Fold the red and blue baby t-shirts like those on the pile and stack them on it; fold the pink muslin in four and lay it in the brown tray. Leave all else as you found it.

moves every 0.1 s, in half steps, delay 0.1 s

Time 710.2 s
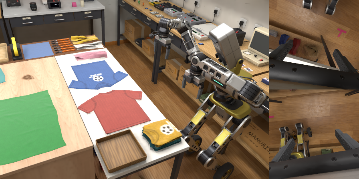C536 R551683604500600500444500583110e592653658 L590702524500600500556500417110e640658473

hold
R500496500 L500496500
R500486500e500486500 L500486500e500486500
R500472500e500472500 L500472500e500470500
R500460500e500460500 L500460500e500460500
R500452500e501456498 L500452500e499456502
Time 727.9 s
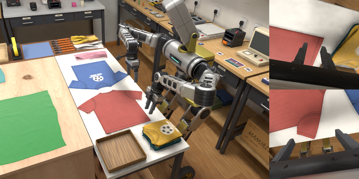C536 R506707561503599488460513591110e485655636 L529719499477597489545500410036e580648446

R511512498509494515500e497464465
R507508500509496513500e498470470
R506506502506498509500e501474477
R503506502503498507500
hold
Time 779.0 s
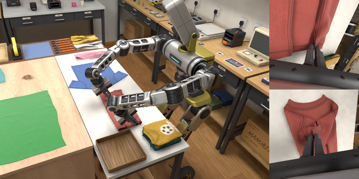C536 R473723533542588520579453540005e487664582 L513727484555579527571439535005e551661464

hold
R500500500500500500507 L500500500500500500505
R500500500
R498500499 L498498499
hold
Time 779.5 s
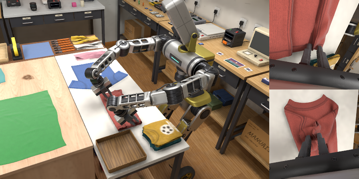C536 R472723533542588520579453540018e487664582 L513727484555579527571439535016e551661464

hold
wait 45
R500500500500500500504 L500500500500500500504
R498498499
L498498499500500500504
R495494497 L495494497
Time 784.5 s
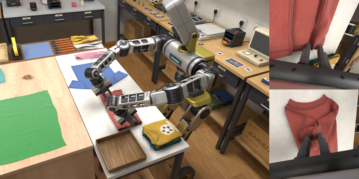C536 R472723533542588520579453539022e487664581 L513727484555579527571439535020e551661464

R491488496500500500503 L489490495
R487484494 L485486493
R487480494 L484484492
R489480495 L485482493
R492480495 L489484495500502500503
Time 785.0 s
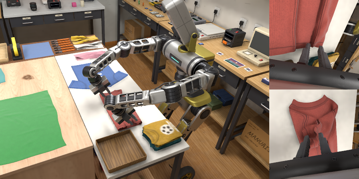C536 R469719531542588520579453539025e490664577 L509724482555579527571439535022e548661467

R493484496500502504500 L495484497499510509500
R496486495498504511500 L498486499500520519500
R498486496496506514500 L502484501498526525500
R499486494496506514503 L502484504498528525500e528462478
R500488493497506512500 L504484505498530525500e530462479
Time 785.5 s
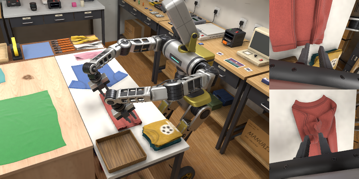C536 R468715530536592517584460538027e488659581 L508719482547586518583450524025e553654463

R501488491495506511500 L505486503498528525503e533466478
R501488491495508511500 L505486503500528526500
R504488491497508512500 L507486504498528525500
R504488491496506514500 L507486504498528525500
R504490491494506513500 L507488504498528525500
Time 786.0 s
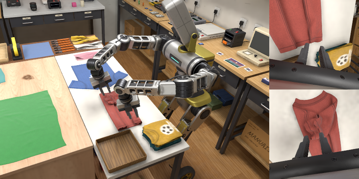C536 R468712528526596512590471533028e486654586 L510715483528596506596472500028e562646457

R504492491495506511500e500478512 L507490504498528525500
R505492489497506512503 L506490506500528526503
R505492489497506512500 L507494504500528526500
R504494491495506511500 L505496503499528523500
R504494491495508511500 L505498503494526520500
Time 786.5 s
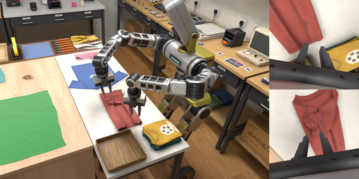C536 R470710525515599507594483529031e486649588 L512713484505600501596495473031e572644451

R504494491496508509500 L505500503489526517500
R504496491497508508500 L505500503487526513500
R505496492498510506500 L505500503485524512500
R506496490497510505500 L504500500487522513500
R506496490496508507500 L506502502487524513500e514490497
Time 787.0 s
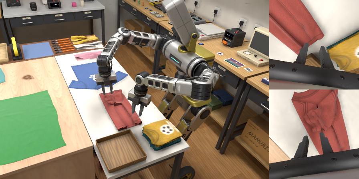C536 R471708523508600504597491522031e487647589 L513713485491599492588504453031e576643450

R505496489497508508500 L506502502487524513500
R504496491498510506500 L505502503487524513500
R505496489497510505500 L503502502488522511500
R505496489496508507500 L503502502488522511500
R506498490496508507500 L503504502487522513500
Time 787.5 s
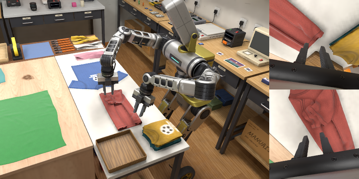C536 R472707520502600501599498514031e487645589 L514713486476596484575507434031e579642449

R506498490498508506500 L503504502487522513500
R505498489498508506500 L504504500488520511500
R505498489497508505500 L504506500489520510500
R506500490497508505500 L503506502489520510500
R505500489497506505500 L503506502489518510500
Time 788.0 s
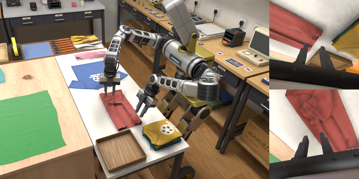C536 R474707517496600498600504505031e488643588 L515715486461590479557506418031e583643447

R503500492498504503500 L503504502493512507500
R501500498
hold
hold
R504500491500508500500 L500500500498500499500
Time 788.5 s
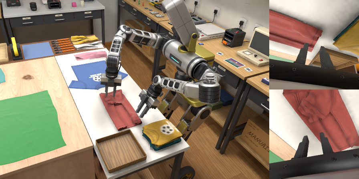C536 R474707515494600496600506503031e489642588 L516715487455587478551505414031e584644446

R509500479497516501500 L500500500498502499500
R512502470496522502500
R514504466496524502500 L500502500500502500503
R514504464494528501500 L500502500498502499500
R514504464493530503500 L500502500499502497500
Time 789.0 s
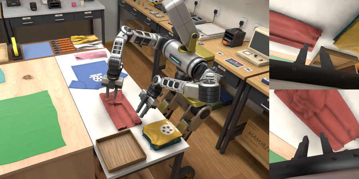C536 R477707510492600495599507488031e491642583 L516715487456587478550504413034e584644446

R515506462493532503500 L499502502499502497500
R517506459493532503500 L499502502
R517508459492534502500 L499504502498502499500e496494502
R517510459492536502500 L499506502498504499500e496494502
R516514460493536503500 L499506502499504497500
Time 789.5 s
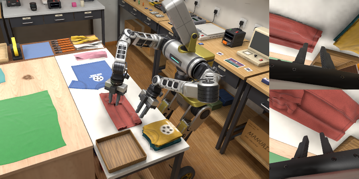C536 R481709498488599492589507455031e496644572 L515716487457587478548502412034e582643447

R516514460493536503503 L499506502
R516516460493538503500 L499506502499502497500
R517516463492536502500 L498508503498504499500
R515518465492534502500 L498508503498504499500
R513518465493534503500 L499510502
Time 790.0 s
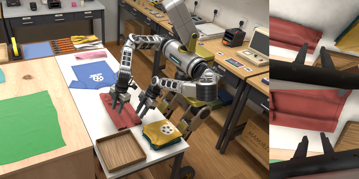C536 R485713487482598490568505427034e503647562 L515718487458588479545500411034e581643447

R513524468493528503500 L499512502
R513528473494522501500 L497516501
R509536475496518500500 L496522502500502500500
R508542477497514501500 L498526503
R507542481496512502500 L499526502
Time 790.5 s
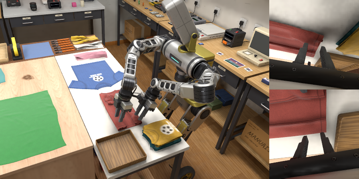C536 R488720480479597490551502414034e509653556 L514722488458588479545500410034e579645448

R507534485497510501500 L499522502
R504520491 L499514502
L499504502
R500500500499500502500
hold
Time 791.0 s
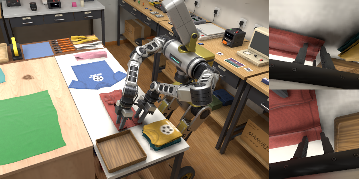C536 R490727476478597490544501410034e512659552 L514727488458588479544500410034e577648448

hold
hold
R499502502 L500502500
R499510502 L501510503
R498516503 L501512506
R501512503 L501508506
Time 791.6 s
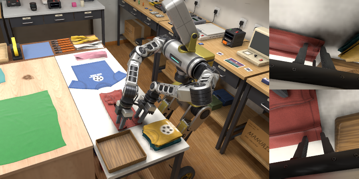C536 R490729477478597490544501410034e512660552 L514728489458588479544500410034e576649448

hold
L500502500
R500504500 L498502499
R500506500 L498504499
hold
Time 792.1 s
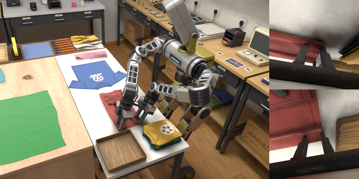C536 R489729477478597489544500410034e512660552 L514729489458588479544500410034e575649448

L498502499
L498504499
hold
hold
L498504499
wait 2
R500508500501500498496 L498504499501500498496
R499506502
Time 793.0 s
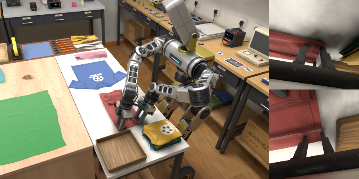C536 R489729477478597489544500410031e512660552 L514729489458588479544500410031e575649448

R500506504500500500494 L497504501498498499494
R500506504 L496504502
R497506505501500498495 L498504503500500500495
R497506505 L498506503
R497508505502500501494 L498506503500500500495
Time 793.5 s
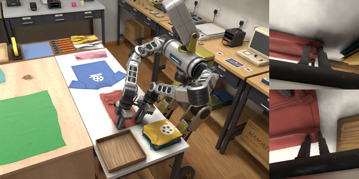C536 R489729478478597489544500410020e511659553 L513729490458588479545500410020e574649449

R497508505 L498506503
R497506505500500500495 L498506503501500498495
R496508507501500498500 L497506505
R496508507501500498497 L497506505501500498497
hold
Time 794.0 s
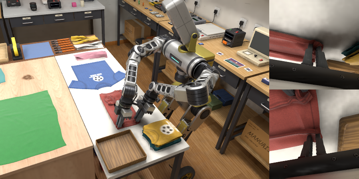C536 R489729479478597489544500410006e509659554 L513729491458588479545500411006e573649449

R497508505 L498506503
R498506506 L497506505
R496508507
R497508505 L499506502
hold
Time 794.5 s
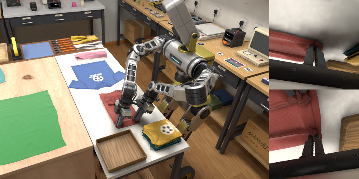C536 R488729480478597489544500410006e508658555 L512729492458588479545500411006e572649450

L499506502
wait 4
R496498507501500498500 L497496505498500499500
R494488513 L495486511
R491478518500500496495 L492478516497500498495
R491470518499500494500 L491472518
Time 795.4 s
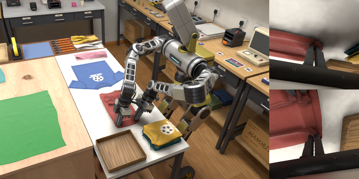C536 R487728481479597489544500410005e507656556 L512728493458588478545499411006e570648451

R491468521497500493500 L490470520496500500500
R490468522497500493500 L489468521496500500500
R487466525499500494500 L488466526497500498500
R487466527500498493500 L487466527495502497500
R486466529498498492500 L486466529494502498500
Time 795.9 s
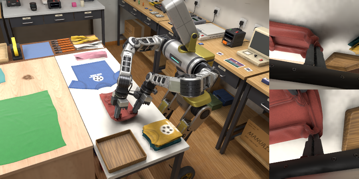C536 R484719488485598487544495410003e500649566 L509718500460588475544495411004e564642457

R485466531498500492500 L484466532494500498500
R484464532497500491500 L484464532494500498500
R483464537495500490500 L483464534495500497500
R481460540495498490500 L481462540495500497500
R480460542495498490500 L480462542495500497500
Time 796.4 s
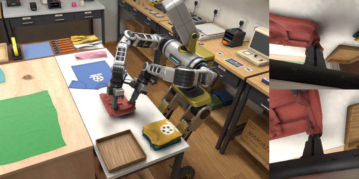C536 R480709497493598484544488411003e493643578 L504709509461587470544489411004e557636466

R480464542496500488500 L479464544495500497500
R479470544496500488500 L479468544495500497500
R479480544493498488500 L481480545496500495500e472484551
R479488544493498488500 L481490545496500495500
R479502544493498488500 L478502545495500497500
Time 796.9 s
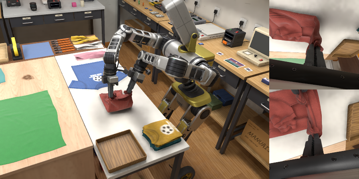C536 R475701507503598479544480412003e488642589 L499701519464587467543484411004e551632477

R478516545491498487500 L478516545496500495500
R478526545491498487500 L479526544498500496500
R479530544491498487500 L480530542498500496500
R483532541491498487500 L481532540498500496500
R481532540491498487500 L482532539498500496500
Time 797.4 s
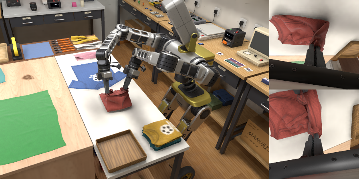C536 R469706521515594471542467415003e483649606 L493706533469588464543479412004e541636493

R482528536492498490500 L483530537498500496500
R484526532491498492500 L485528535
R487526532492500495500 L485526531498500499500
R485526531492500495500 L486526529498500499500
R485526526492500495500 L488524526498500499500
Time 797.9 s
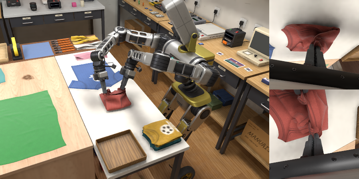C536 R465714530523590464540457419003e481657616 L489714542471588462543476413004e536643504

R488524523493500496500 L489524524498500499500
R491520521493500496500 L490522520498500499500
R494518517493500496500 L491518518498500499500
R495512511 L495510511
R498504503
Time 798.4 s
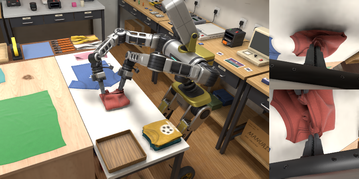C536 R462719536527587459538451422003e481661621 L486719548472588460542474413004e534647510

hold
hold
hold
R497504505496500500500 L497504505501498498500
R494508510492498497500 L495506511504498498500
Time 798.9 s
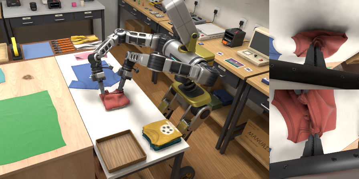C536 R462719536527587458538450422003e481662622 L486720548472588460543474413004e534648510

R491512518491500496500 L494510517506498499500
R491512518489500495500 L492510516507498500500
R490512515489500495500 L492508516
R491510511492500497500 L493506515506500499500
R496506507497500498500 L496506509
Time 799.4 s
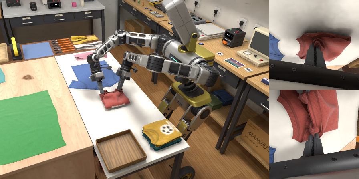C536 R460723540530582451537442427003e482666627 L484722552474590464544478413004e533650513

L499502502
hold
hold
R500500500500500500510 L500500500500500500510
R500500500500500500507 L500500500500500500507
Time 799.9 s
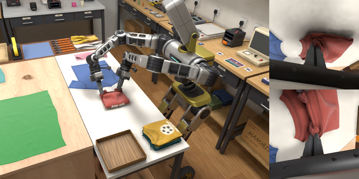C536 R459723541530581450536442427011e482666627 L484723553474590466544479412014e533651513

hold
hold
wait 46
R500500500500500500512 L500500500500500500511
R499498502 L499498502
L498498503500500500506
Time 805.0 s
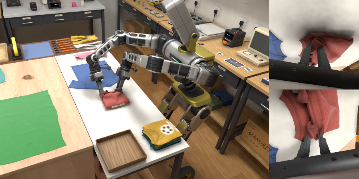C536 R459723541530581450536442427022e482666627 L484723553474590466544479412022e533651513

R497496505 L500496504502500501500
R496492507500500500503 L500492507503500502500
R495486511e501488506 L500484512505500503500e501494498
R493480515e502486508 L500478514505500503500e503488499
R489476517e502488511 L500476512505500503500e504484498
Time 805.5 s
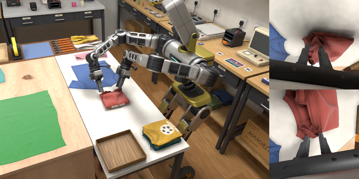C536 R458720543530581450536442427025e482664629 L484719555472591468544483412025e533649513

R487476520 L499476509507498504504
R484478521508500505500 L501478503511486505500
R482478521517500511503 L502478497515476503506
R479478522520500513500 L502478489518472502500
R475480524520502513500 L501480487519472500503
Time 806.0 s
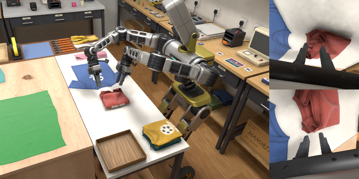C536 R454714548526586457539449423028e483661630 L484713556473593474555493417032e534646510

R469480525520502513500 L504480483519472500500
R467478526519502512500 L504480479518472502500
R465478525519500512500 L505480477518474502500
R464480527519500512500 L505482474516474501505
R464480527517502511503 L504482472515476503500
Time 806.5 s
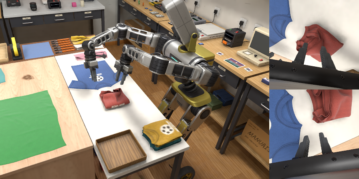C536 R444708556514596474543471415028e483653626 L485708550478596485576507435040e536644498

R465482525515502510500 L503484473513478501500
R479490515510500506500 L504490483509486501500
L502498494
hold
hold
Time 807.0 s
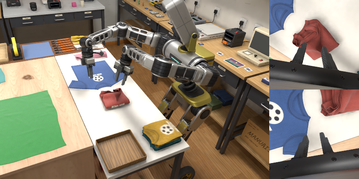C536 R440706560509598481544479413031e483651623 L486705546478597489582513445040e538643493

hold
hold
L500500493503486499500
L500500486506472499500
L499500483506468499500
L499500483506468499500
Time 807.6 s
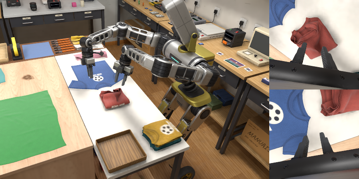C536 R440706560509598481544479413031e483651623 L486705544480597488590513459040e538644492

L499500483508466498500
L499500483508464498500
L499500483506464499500
L499500483506466499503
L499500483507466500500
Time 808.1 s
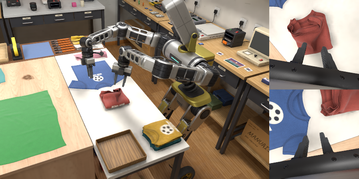C536 R440706560509598481544479413031e483651623 L485705539485598489599514491040e539644490

L499500483507464500500
L501500484507464497500
L501500484507464497504
L498500484507464500500
L500500486507464500500
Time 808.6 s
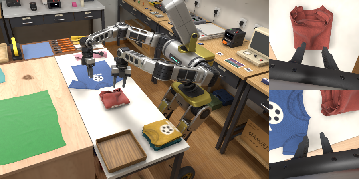C536 R440706560509598481544479413031e483651623 L485705535490599491596512526044e540645487

L501500484508462498500
L501500484508462498500
L501500484507464500500
L500502486506464499500
L500502486506462499500
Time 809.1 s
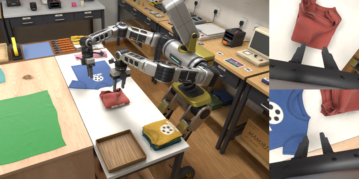C536 R440706560509598481544479413031e483651623 L485705531493600495583509555044e541645484

L500500486506462499503
L501500487503462499500
L501502487503462499500e505490496
L501502487503464499500
L500502486501464498500
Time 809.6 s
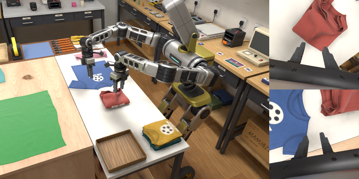C536 R440706560509598481544479413031e483651623 L485706527495600497555505583047e542644481

L501502487501462498500
L501504487501462498500
L501504487503462499500
L500506488503464499500
L502506489501464498500
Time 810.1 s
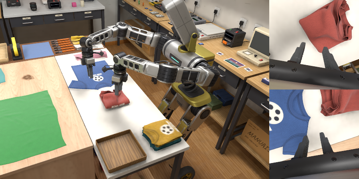C536 R440706560509598481544479413031e483651623 L486707523497600497526503597047e543644480

L502506489501464498500
L500506488502464501500
L500506488502464501503
L502506489501464498500
L502506489501464498500
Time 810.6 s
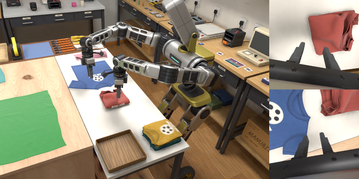C536 R440706560509598481544479413031e483651623 L486708520499600498492502600050e544644479

L502506489501466498500
L501506491503466499500
L501506491503466499500
L503506492501470498500
L500504496500482500500
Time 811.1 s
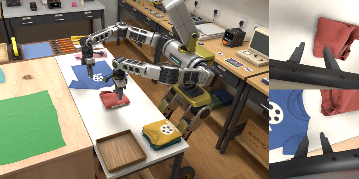C536 R440706560509598481544479413031e483651623 L486710518500600500460500592050e545644477

hold
hold
R506500499499508497500 L502504497506500502500
R511500498499514494505 L503510495511500505497
R515498495500518493500 L504514493515500507500
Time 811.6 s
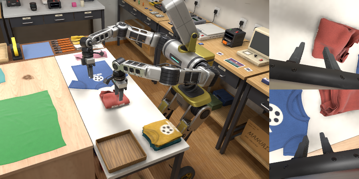C536 R441706559510598480540478411032e483651624 L487711517499600503455497589048e545644476

R519498493500520493504 L503514495516500508500
R520500494498522492500 L504514493518500509500
R520500494498524492504 L504514493520500510500
R522500492499528490500 L504516493521500511500
R524500489498528489504e503490507 L506518494523500512497
